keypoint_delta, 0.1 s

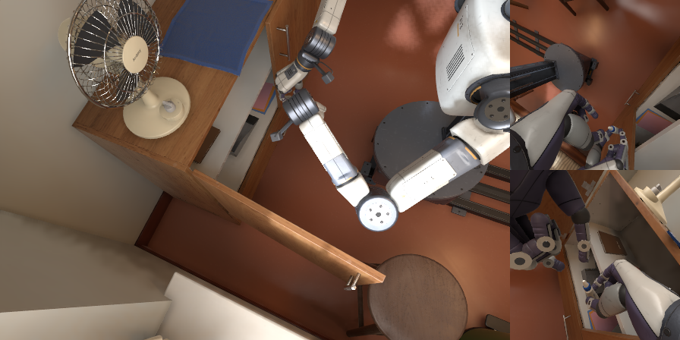R -20 936 614, -1 100 3, -93 0 -36, 6, tips 16 32 124, 16 61 125, 7 45 62, -10 43 56, -22 42 51. L 11 888 539, -29 57 77, -64 -71 30, 14, tips 15 -27 124, 15 -66 125, 6 -45 75, -10 -40 66, -21 -39 59. Base. Camera 1038, -14 92 35, 99 15 0

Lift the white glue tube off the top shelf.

R500500500496500498506500502t501510497i502490497m500500500r500500500l500500500 L497506507501495505498505496t500500500i500499500m500500500r500500499l500501500 B500500500
